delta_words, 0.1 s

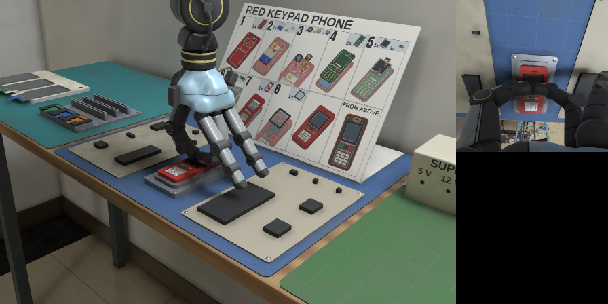R -44 372 783, 0 100 0, 75 0 -67, 0, tips 0 -13 156, 30 123 158, 0 9 158, -30 125 157. Camera 398, 1 41 91, 100 -3 0

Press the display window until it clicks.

R right 1 down 18 near 2 tipnear 1t500502502i500501498m500499502r500500500
